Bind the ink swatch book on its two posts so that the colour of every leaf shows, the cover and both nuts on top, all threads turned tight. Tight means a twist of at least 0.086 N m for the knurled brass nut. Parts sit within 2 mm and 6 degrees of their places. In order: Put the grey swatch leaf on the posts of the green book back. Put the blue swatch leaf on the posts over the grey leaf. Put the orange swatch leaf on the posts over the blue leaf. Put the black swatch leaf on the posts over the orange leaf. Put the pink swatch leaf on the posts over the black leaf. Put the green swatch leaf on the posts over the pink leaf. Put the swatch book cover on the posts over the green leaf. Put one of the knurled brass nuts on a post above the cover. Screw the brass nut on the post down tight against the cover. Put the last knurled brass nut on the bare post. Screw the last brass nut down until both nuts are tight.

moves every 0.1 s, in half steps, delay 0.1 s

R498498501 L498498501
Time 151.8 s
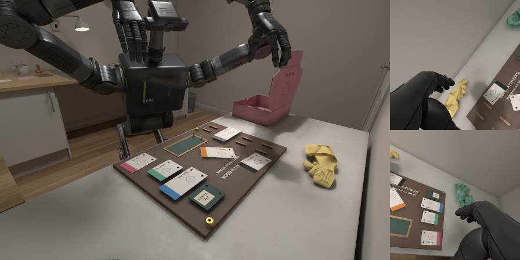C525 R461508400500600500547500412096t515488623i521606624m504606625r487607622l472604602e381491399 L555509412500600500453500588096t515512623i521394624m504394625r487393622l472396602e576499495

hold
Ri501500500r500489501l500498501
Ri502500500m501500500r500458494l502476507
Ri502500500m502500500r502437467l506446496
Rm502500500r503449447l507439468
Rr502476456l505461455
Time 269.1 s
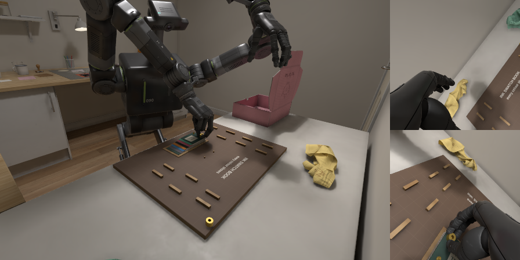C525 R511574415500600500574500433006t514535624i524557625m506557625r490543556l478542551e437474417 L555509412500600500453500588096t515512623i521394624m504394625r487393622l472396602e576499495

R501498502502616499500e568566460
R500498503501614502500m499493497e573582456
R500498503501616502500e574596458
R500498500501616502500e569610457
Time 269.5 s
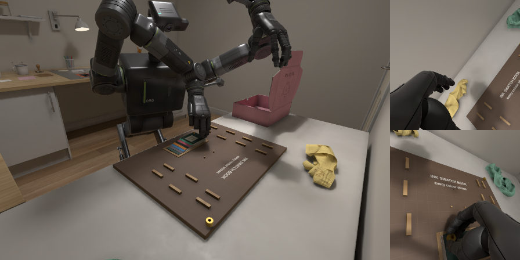C525 R512574415501600500501500400006t514536624i524557625m506557626r490543556l478542551e451490409 L555509413500600500453500588096t515512623i521394624m504394625r487393622l472396602e576499495

R498500501502616499500e563622460
R497500500502612499500e548612470
R496500501501596502500
R496500501503570503500e525494526
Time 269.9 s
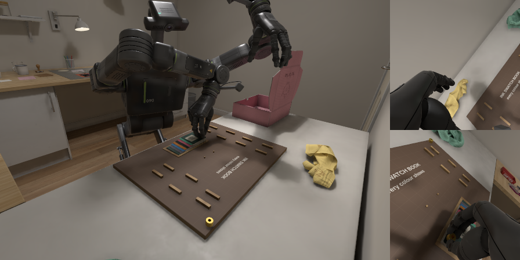C525 R512574415501600500428501431006t514536624i524557625m506557626r490543556l478542551e461510404 L555509412500600500453500588096t515512623i521394624m504394625r487393622l472396602e576499495

R497500500501542502500e512458539
hold
R497500500502504499500t504513496
Rt504511496i498494498m500494497
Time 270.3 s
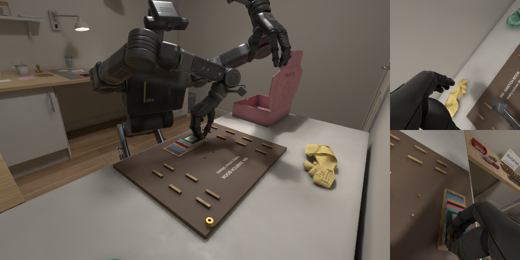C525 R512575415500600499413500451006t515536624i524557625m506557626r490543556l478542551e463505408 L555509413500600500453500588096t515512623i521394624m504394625r487393622l472396602e576498495

Rt504513496i498493498m500493497
Rt503512496i499494498m500494497
R498498501500498500500t501505499i500497499m500498499
R498498501500494500500t499500500i500500499m500501500e500510494
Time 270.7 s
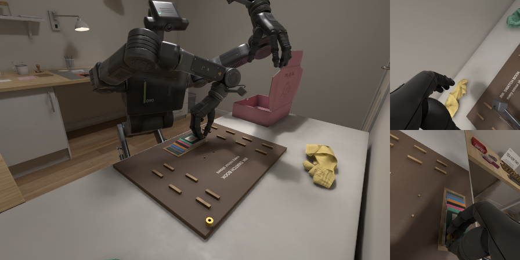C525 R512574415501600500413500451006t515536624i524557625m506557625r490543556l478542551e463505408 L555509413500600500453500588096t515512623i521394624m504394625r487393622l472396602e576498495

R496498501500478500500t500499500i500501500e497518484
R496498501500458500500t500498500i500502500m500502500e488526473 Le500502497
R496498501500428500500t500498500i500502500m500502500e479532463
R496498501500402500500t500496500i500504500m500505500
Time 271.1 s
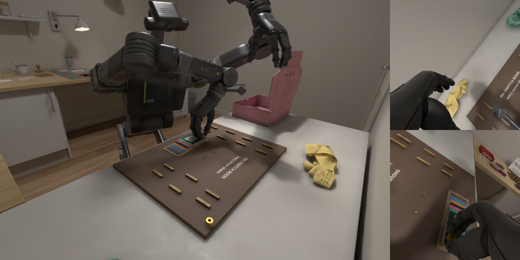C525 R512574415501600500426500433011t515533625i524560625m506559626r490543556l478542551e460510403 L555509412500600500453500588096t515512623i521394624m504394625r487393622l472396602e576498495

R497498500500388500500t500496500m500505500r500500503l500499501
R497498500500384500500m500503500r500499504l500498505
R497498503500382500500t500499500r500498507l500498504
R497496503500380500500m501500500r500499504l501499506e413500450
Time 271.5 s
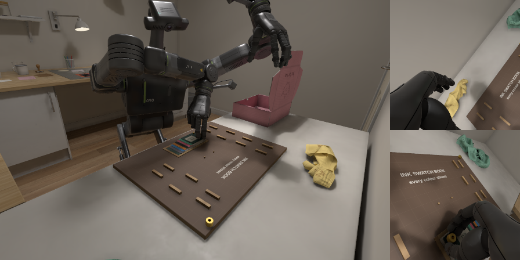C525 R512575415500600501499501400019t514529625i524563625m506564626r490542559l478540554e447508394 L555509413500600500453500588096t515512623i521394624m504394625r487393622l472396602e576498495

R497496500500382500500i499500500r500500503
R497498500500384500500r500500502l501500504e398522451
R497498500502390499500r500500502l500500502
R496498501502398499500
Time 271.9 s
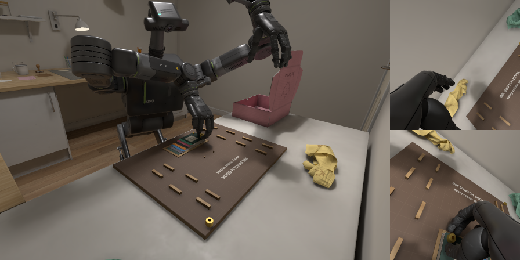C525 R511574415499600500576501435019t514530625i523563625m507564626r490541564l479539559e427512384 L555509412500600500453500588096t515512623i521394624m504394625r487393622l472396602e576498495

R497500500502404499500r500499501e432536476
R500498497502412499500r500499501
R500498497502416499500
R499498498500418500500r500500501
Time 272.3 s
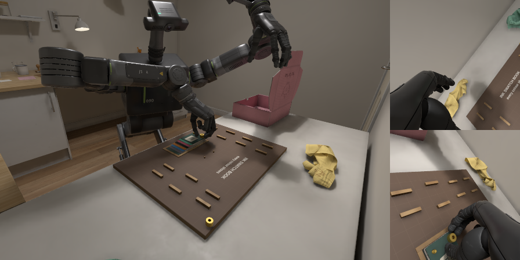C525 R511574415499600500600501498019t514530625i523563625m507564626r490541565l478539559e416519380 L555509412500600500453500588096t515512623i521394624m504394625r487393622l472396602e576499495

R499498498500420500500r500500501e507560489
R500498500500418500500
R498500501500412500500
R498498501500404500500
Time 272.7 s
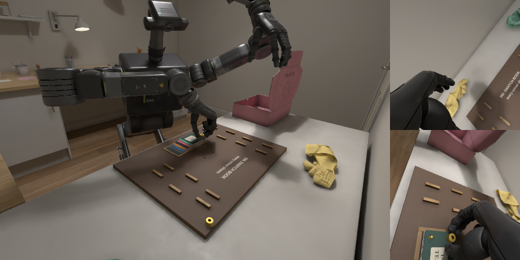C525 R511574415499600500584501554019t514530625i523563625m507564626r490540566l478539559e420531379 L555509412500600500453500588096t515512623i521394624m504394625r487393622l472396602e576499495

R498498501500396500500
R498498501500390500500e590526523
R498498501500384500500
R498498501499382498500e606498541
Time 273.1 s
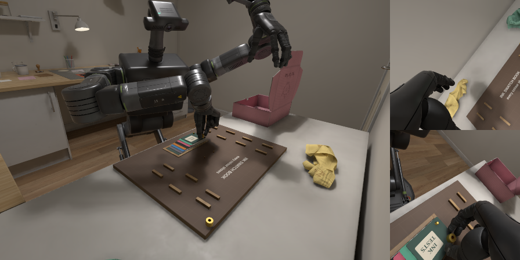C525 R511574415499600500523500597019t514530625i523563625m507564626r490540566l478539559e437538383 L555509412500600500453500588096t515512623i521394624m504394625r487393622l472396602e576498495

R498500501499380498500e604472548
R498498501498380501500e592436556
R498496501497390500500e576434556
R497496500497414500500e555454546
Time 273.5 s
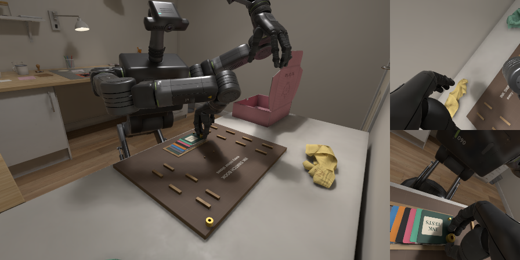C525 R512574415500600500440500580019t514530625i523563625m507564626r490540566l478539559e456528393 L555509412500600500453500588096t515512623i521394624m504394625r487393622l472396602e576499495

R496496498498442501500e533466532
R496498498498472501500
R499498498
R499500498499498498500
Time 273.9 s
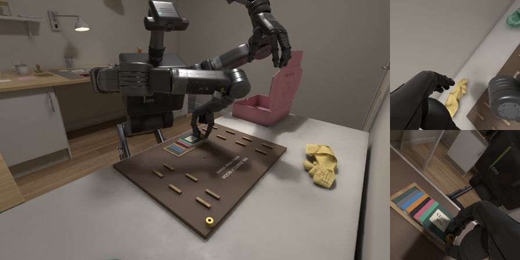C525 R511574415500600500416500554019t514530625i523563625m507564626r490540566l478539559e460524397 L555509412500600500453500588096t515512623i521394624m504394625r487393622l472396602e576499495

hold
hold
hold
R497498503e502484506
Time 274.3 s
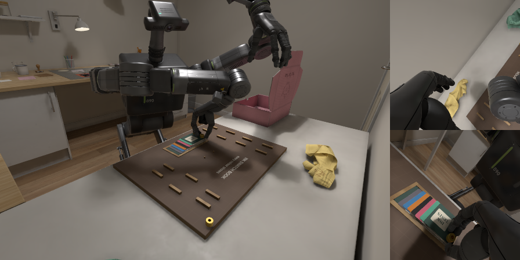C525 R512574415500600499415500553019t514530625i523563625m507564626r490540566l478539559e460524397 L555509413500600500453500588096t515512623i521394624m504394625r487393622l472396602e576499495

Re503472510
Rt501504500i500497500m500496500e503474510
R497496500500502500500t501506500i500495500m500494500
R499498498i500495500
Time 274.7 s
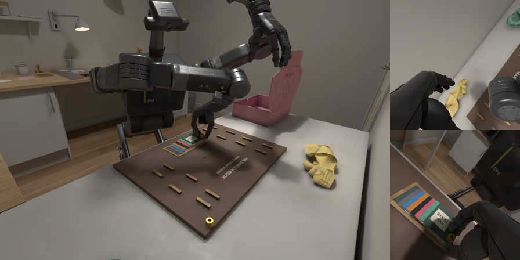C525 R512574415500600499415500553015t515531625i523562626m507562626r490540566l478539559e460519399 L555509413500600500453500588096t515512623i521394624m504394625r487393622l472396602e576499495

R499498498500504500500t500503500i500494500m500494500e500514497
R497498500500508500500t500502499i500498499m500498499e499520493
R497498500502514499500t501508497i499496498m499496497r500500499l501500499
R497498500500524500500t502515495i499494497m499494496r500500497l501500497
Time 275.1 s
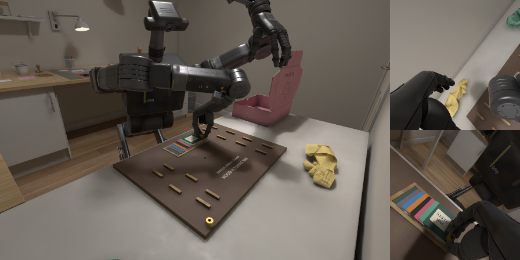C525 R512574415500600500418500557010t515533625i524559626m507558626r490540566l478539559e459521397 L555509413500600500453500588096t515512623i521394624m504394625r487393622l472396602e576499495

R497498500500544500500t502517494i499493497m499492496e479524478
R497498500500568500500t502515495i499492497r500500497
R494498500500592500500r500500497l500500498
R496498501499606498500i498493498l500500498e419496454
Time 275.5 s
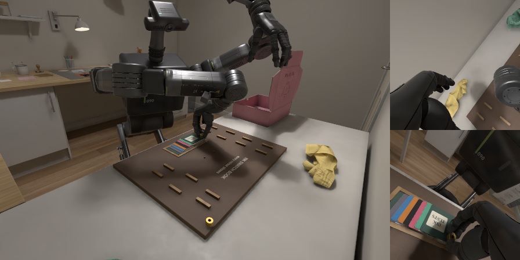C525 R512574414499600499446500584006t515536624i524558625m506558625r490540563l479539556e451525391 L555509412500600500453500588096t515512623i521394624m504394625r487393622l472396602e576499495

R496496501500612497500r500500497l500501498
R496496501502614499500e399478462
R497498503502614499500r500501497l500501498
R497496503499612498500e410450487
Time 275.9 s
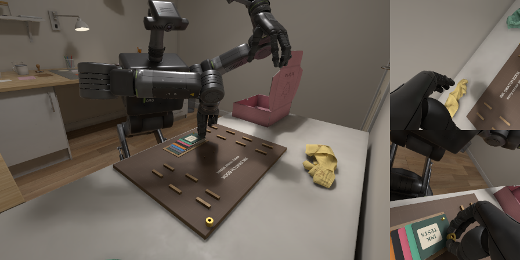C525 R511575414499600500525501597007t515536624i524558625m506558625r490540560l479540554e430521383 L555509412500600500453500588096t515512623i521394624m504394625r487393622l472396602e576499495

R495496504499610498500
R497496503500606497500r500501498l500501498e444406524 Le500502497
R498496504502598499500
R500496506500588500500e509358582
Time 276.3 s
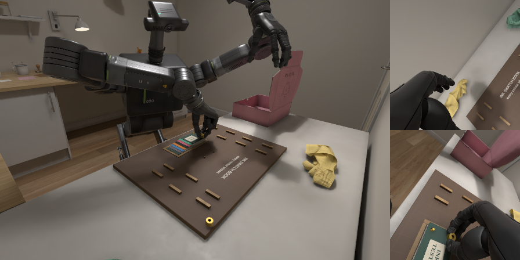C525 R511574415499600500586501550007t515536624i524558625m506557625r490542557l478541552e418501387 L555509412500600500453500588096t515512623i521394624m504394625r487393622l472396602e576499495

R500498506500576500500r499501499
R498496501499552498500
R498496501500528497500
R498498501502518499500
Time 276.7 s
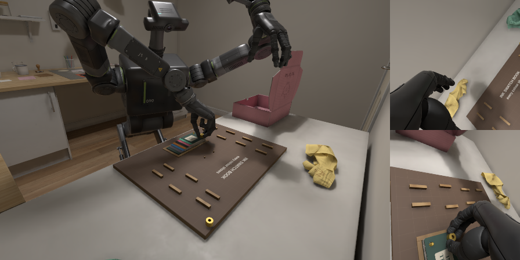C525 R511574415499600500600501506007t515536624i524558625m506557625r490542556l478542551e425479406 L555509413500600500453500588096t515512623i521394624m504394625r487393622l472396602e576499495

R498498501500516500500
R498498501498516501500
R498496501498516501500
R498496501500516500500
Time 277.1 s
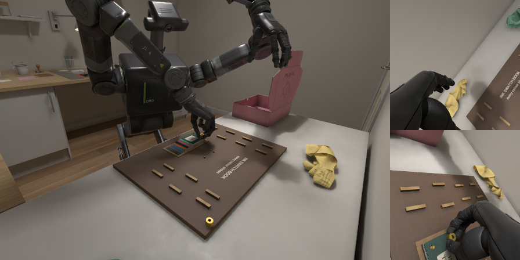C525 R511574415499600500600501494006t515536624i524558625m506557625r490542556l478542551e430473416 L555509412500600500453500588096t515512623i521394624m504394625r487393622l472396602e576499495

R498498501500516500500
R498498501500516500500
R497500503500516500500e516490525
R497498503500516500500e505498506
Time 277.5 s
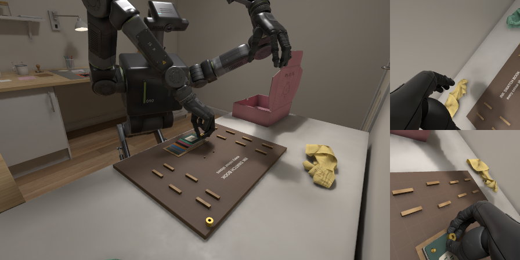C525 R511574415499600500598501482007t515536624i524558625m506557625r490542556l478542551e434469425 L555509412500600500453500588096t515512623i521394624m504394625r487393622l472396602e576499495

R498498501500518500500e498504491
R498498501499520498500
R498498501499530498500e492512472
R500498503500558500500e499520459
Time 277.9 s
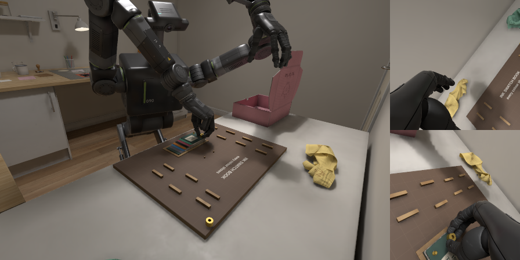C525 R511574415500600500595500469006t515536624i524558625m506557625r490542556l478542551e433470422 L555509412500600500453500588096t515512623i521394624m504394625r487393622l472396602e576499495

R500498503502584499500e516528460
R501498502502602499500e538538465
R501498502500610500500e558552466
R500498500500614500500e570566464
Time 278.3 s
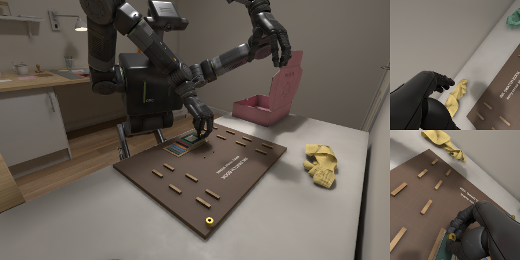C525 R512574415501600501559500419006t515536624i524557625m506557625r490542556l478542551e440478415 L555509413500600500453500588096t515512623i521394624m504394625r487393622l472396602e576499495

R498498501500614500500e576584459
R498498501501614502500e576598459
R498500501501614502500t501514495i498492497e571608463
R498500501501614502500e565620466
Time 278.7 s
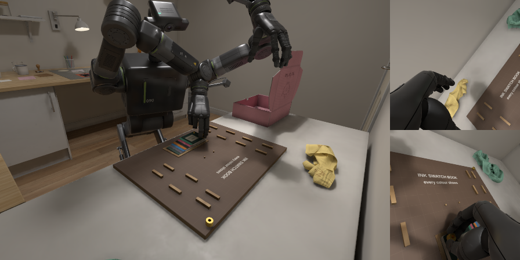C525 R512574415501600500480501402006t515536624i524558625m506557625r490542556l478542551e454497406 L555509412500600500453500588096t515512623i521394624m504394625r487393622l472396602e576499495

R498500501501612502500e552614474
R496500501501592502500
R497502503500570503500e525496526
R498500501500542500500e515454542
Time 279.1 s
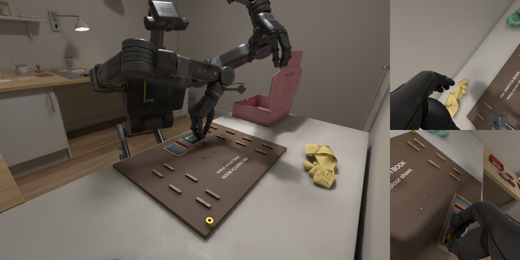C525 R512574415500600500420500440007t514536624i523557625m506558625r490542556l478542551e462510405 L555509412500600500453500588096t515512623i521394624m504394625r487393622l472396602e576499495

R498496501502518499500
hold
R497498500500500500500
hold
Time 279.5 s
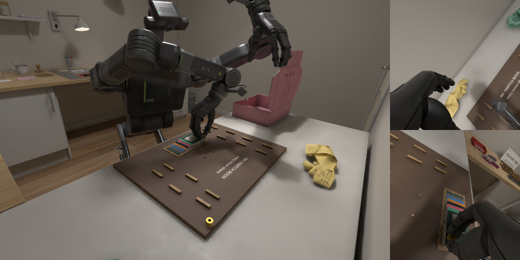C525 R512575415500600500412500452007t514536624i523557625m506558625r490542556l478542551e463505408 L555509413500600500453500588096t515512623i521394624m504394625r487393622l472396602e576498495

Rt503512496i499494497m500494497
R498498501500498500500t501506499i500497499m500497499
R497498500500496500500t500499500i500501500m500501500e500510494
R496498501500480500500e497518484
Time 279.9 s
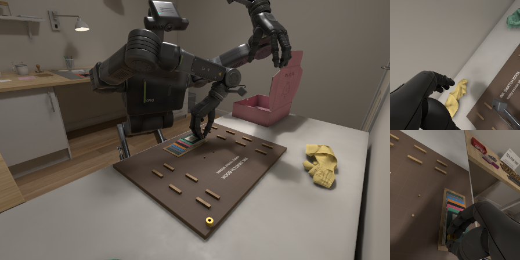C525 R512574415500600500413500451008t514535624i524558625m506558625r490542556l478542551e463506408 L555509413500600500453500588096t515512623i521394624m504394625r487393622l472396602e576499495

R496498501500460500500t500498500i499502500m500502500e489524475 Le500502497
R496496501502432499500t500498500i500502500m500502500e477516470
R496498501500406500500t500497500i500503500m500503500e468518462
R497498503500392500500
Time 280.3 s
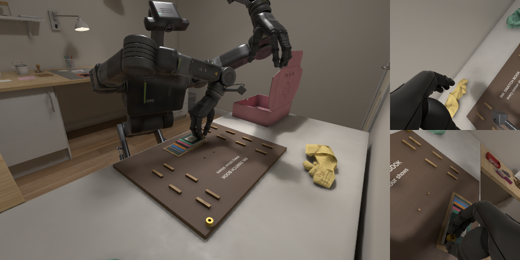C525 R512574415500600500437501422013t514532624i523560625m506561625r490542556l478542551e458509401 L555509412500600500453500588096t515512623i521394624m504394625r487393622l472396602e576498495

R497498503500386500500e442486463
R497496500500384500500i500501500m500501500r500500503l501498502e429472463
R497498500500386500500t501500500i500501500r500499504l501497503e419498454
R496498501500386500500t501499500m500501500r501497504l500498505
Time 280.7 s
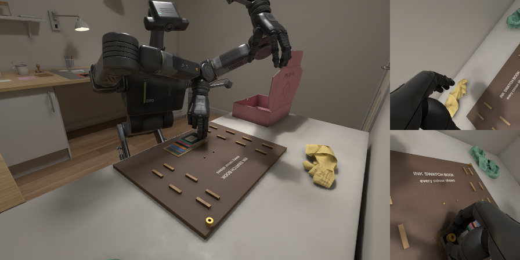C525 R512574415500600500516500401017t514531624i523562625m506563625r490542558l479541552e444507393 L555509412500600500453500588096t515512623i521394624m504394625r487393622l472396602e576499495

R496498501502386499500r500499505
R497496500502388499500i500501500l500500503e401532455
R497498500500392500500r500500504
R498498501500402500500r500500502l501500502
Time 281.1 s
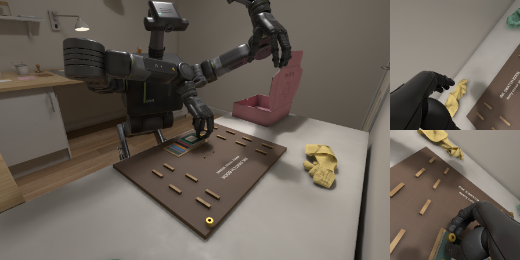C525 R511574415499600500584501445018t514530624i523563625m506563625r490541563l478539557e424514383 L555509412500600500453500588096t515512623i521394624m504394625r487393622l472396602e576499495

R500498500502412499500r500500502e443536480
R499498498502418499500r500500502l501500502
R499498498502418499500
R499500498502418499500l500500501
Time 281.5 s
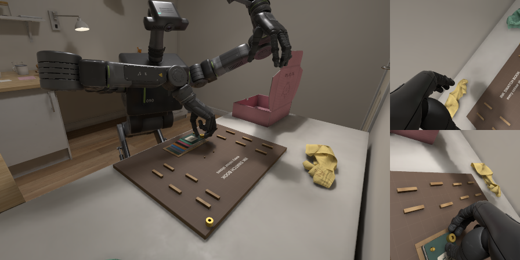C525 R511574415499600500600501507018t514530624i523564625m506563625r490540566l479539559e416521380 L555508413500600500453500588096t515512623i521394624m504394625r487393622l472396602e576499495

R502498499502420499500e517586489
R500498500500426500500e530594493
R497500500500436500500
R497496500499460498500
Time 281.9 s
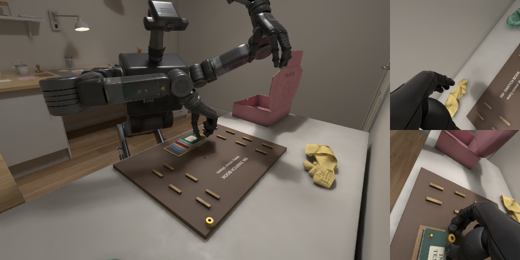C525 R512574415499600500581500559018t514530624i523564625m506563625r490540566l479539559e420537378 L555509412500600500453500588096t515512623i521394624m504394625r487393622l472396602e576499495

R497496503
R497498503500496500500
hold
hold
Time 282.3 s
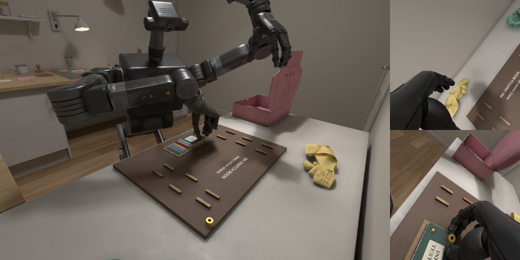C525 R511574415500600500573500569018t514530624i523564625m506563625r490540566l479539559e422538379 L555509413500600500453500588096t515512623i521394624m504394625r487393622l472396602e576499495

hold
hold
R496496501499502498500t501504500i500496500m500495500
R494498500
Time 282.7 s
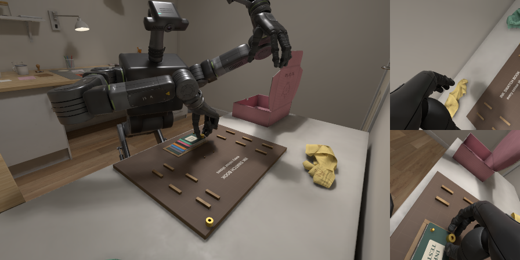C525 R511574415500600500573500568017t515531624i523563625m506563625r490540566l479539559e421537378 L555509412500600500453500588096t515512623i521394624m504394625r487393622l472396602e576499495

R494498500499504498500t500504500i500496500m500495500
R496498498500508500500t500504500i500496500m500495500
R497498500500532500500t500504500i500496500m501500500
R498498501500558500500t500499500i500498500
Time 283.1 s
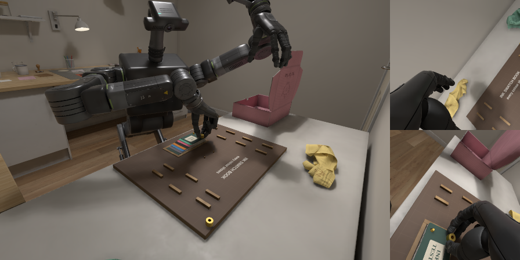C525 R511574415500600500580500560009t515534625i524558626m506558626r490540566l479539559e419536378 L555509412500600500453500588096t515512623i521394624m504394625r487393622l472396602e576499495

R497498503500574500500t501507498i500498499m500496498r500500499l500500499
R498498501500576500500t502513495i499495498m499491496r500500497l501500497
R498498501500558500500t502515495m499490496e495464504
R500498500500538500500i499495498r500500497l501501497
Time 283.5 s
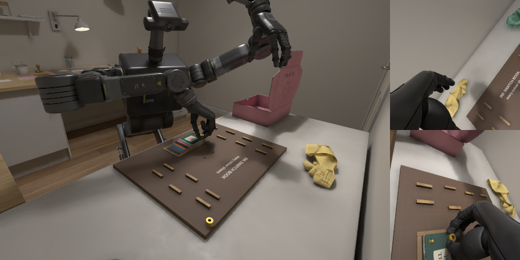C525 R511574415500600500599500515007t515536624i524557625m506559626r490540564l479539557e416529378 L555509413500600500453500588096t515512623i521394624m504394625r487393622l472396602e576499495

R500498500500530500500r500500497l501500497
R498498501500528500500r500500497l500500498
R498498501500526500500r500500497l500500498
R498498501500530500500
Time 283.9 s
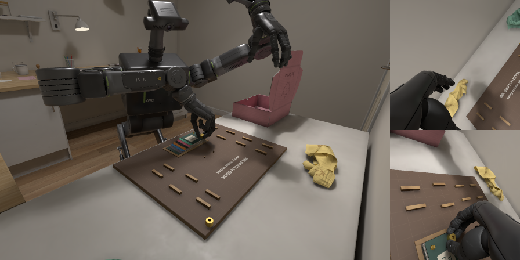C525 R511574415500600500600500494007t514536624i524557625m506559626r490540561l479539554e417526379 L555509412500600500453500588096t515512623i521394624m504394625r487393622l472396602e576499495

R498498501500548500500t503514496r500501497l500501498
R498498501500568500500e542472512
R498498501500578500500
R498498501500576500500m500490496r499501498l500501499
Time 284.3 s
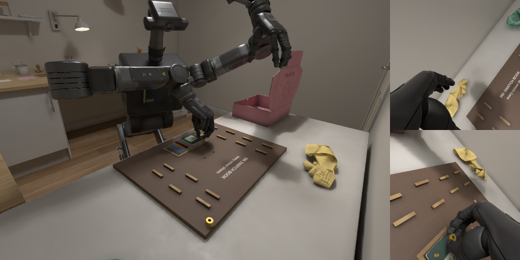C525 R511574415499600500588501452006t514536624i524557625m506558626r490541558l479540552e424521381 L555509413500600500453500588096t515512623i521394624m504394625r487393622l472396602e576499495

R500498503500560500500t504515494i498495498m500490495l500501499
R498498501499540498500t505517494i498494498m499489495
R498498501500528500500t506519492i498493497m499488494r500501499l500501499
R498498501500526500500i499493498e526488512
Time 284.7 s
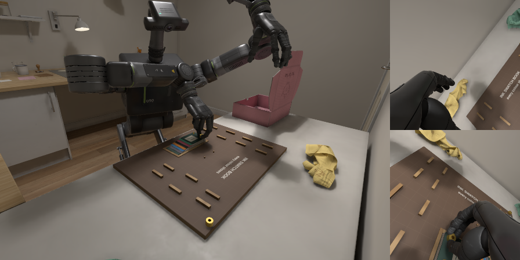C525 R511574415500600500566500425006t513536624i523556624m506558626r490542556l478541551e433519384 L555509412500600500453500588096t515512623i521394624m504394625r487393622l472396602e576499495

R498498501500526500500t506519493r500501499
R498498501500530500500
R498498501501548502500
R498498501501568502500e558476534
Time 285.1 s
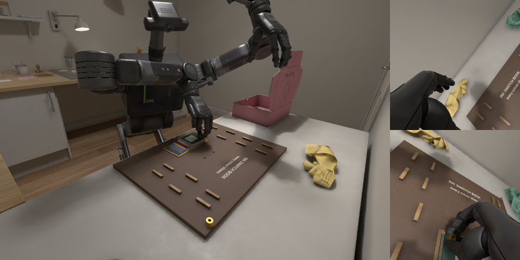C525 R511574415500600500545500411006t513536624i524556625m507558626r490543556l478542551e440517387 L555509412500600500453500588096t515512623i521394624m504394625r487393622l472396602e576499495

R500498503500578500500e561454548
R500498500498576501500t508519493e556452550
R498498501500548500500
hold
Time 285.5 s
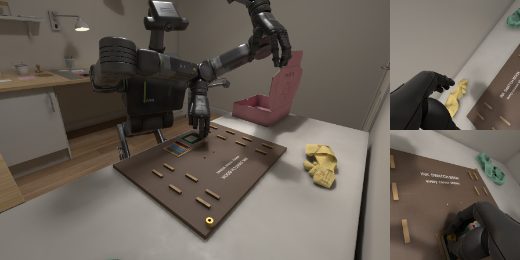C525 R512574415499600500498500400005t512537624i524555625m507559626r490543556l478542551e450509395 L556509413500600500453500588096t515512623i521394624m504394625r487393622l472396602e576499495

R497498500t510519493m498486494
hold
hold
hold
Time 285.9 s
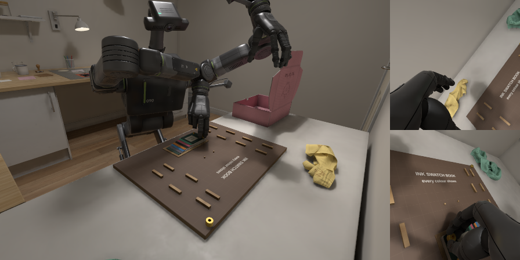C525 R512574415500600500497500400005t513536624i524555625m505557626r490543556l478542551e450509395 L555509413500600500453500588096t515512623i521394624m504394625r487393622l472396602e576499495

R497498500t510520492i498494497m501489494
hold
hold
R499498498
hold
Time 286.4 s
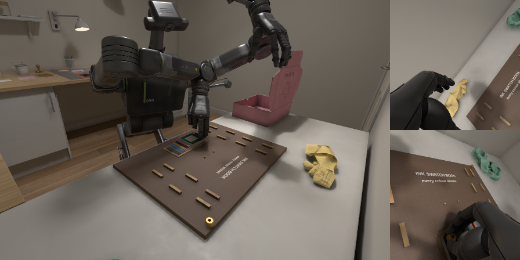C525 R512574415500600501497501400006t514536624i524556624m507558626r490543556l478542551e450509395 L555509413500600500453500588096t515512623i521394624m504394625r487393622l472396602e576499495

hold
hold
R497500500500498500500t505510497i498496499m499494497
R497500500500494500500t499500500i500499500m500500501
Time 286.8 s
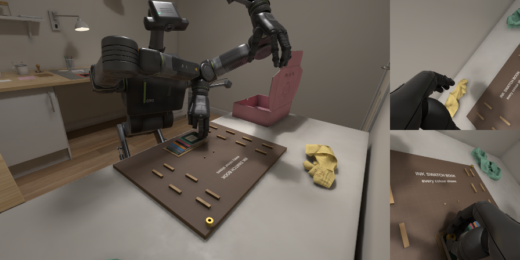C525 R512574415499600501498501400006t515537624i524557625m507558625r490543556l478542551e450509395 L555509413500600500453500588096t515512623i521394624m504394625r487393622l472396602e576499495

R497498500499476498500t499499500i500501500m500501500
R497498500499454498500t500499500i500502500m501502500
R496498501500432500500t501499500i500502500m500503500e446498470
R496498501500416500500t500498500i500503500m500503500
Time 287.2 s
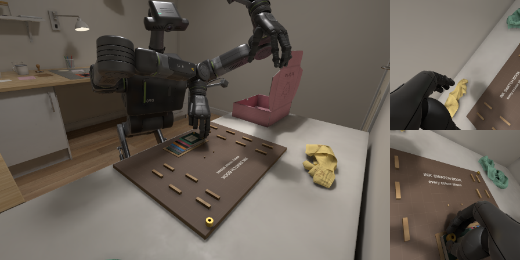C525 R512575415500600500522500402010t514534624i524558625m507559626r490543556l478542551e443509391 L555509412500600500453500588096t515512623i521394624m504394625r487393622l472396602e576499495

R497498500500408500500t500497500m500504500e418512459
R497498500500408500500t500497499m500502500
R497496500502420499500t500499500
R498496501502436499500i500501500m500501500r500500503l500499503e445522479
